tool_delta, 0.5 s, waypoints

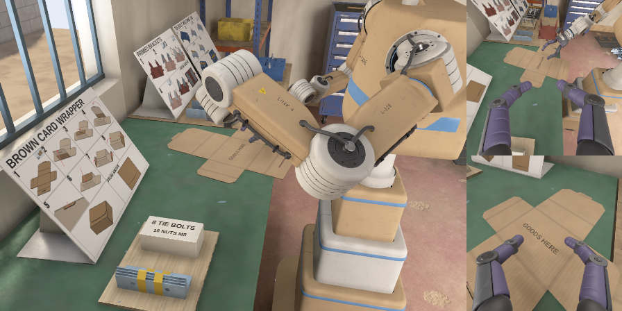R 66 599 1132, -78 57 -24, -29 0 96, 69, tips 0 -43 146, 0 43 147. L 9 380 789, 11 55 83, 99 -9 -7, 41, tips 0 29 146, 0 -29 147. Base. Camera 664, 1 52 85, 100 -2 0

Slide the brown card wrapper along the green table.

R500500500500500500501t500499500i500501500 L476456512526511491501t500500500i500500500 B500499500
